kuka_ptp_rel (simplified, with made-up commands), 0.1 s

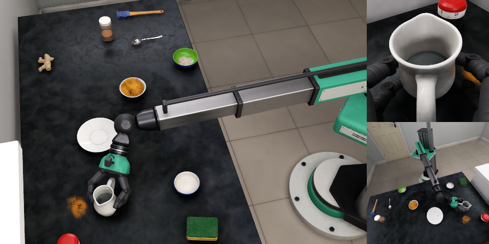R joints -47 244 244 56 -64 16, 650 912 44, -24 83 -50, 96 28 0, 57, tips 19 -37 146, 18 36 146, -18 37 146, -18 -38 146. Torso joints 588. Camera 126 1333 1320, 30 -51 -80, -85 -53 1

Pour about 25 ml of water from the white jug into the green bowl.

PTP_REL {A1 0.01, A2 -0.5, A3 -0.5, A4 0.21, A5 0.05, A6 -0.11}
GRIP(42.2)
